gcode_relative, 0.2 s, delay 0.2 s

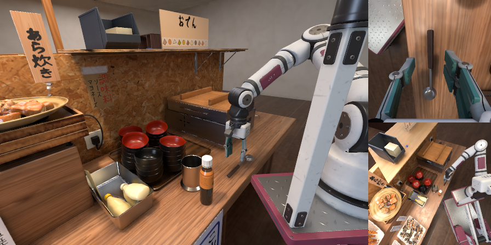R 576 212 818, 0 0 -100, 72 70 0, 49. Camera -31 438 1219, 93 -2 -37, -4 -100 -4

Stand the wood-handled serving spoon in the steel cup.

G91 G1 X1.4 Y-0.9 Z-7.6 A0.1 B0.1 C0.0 S46.4
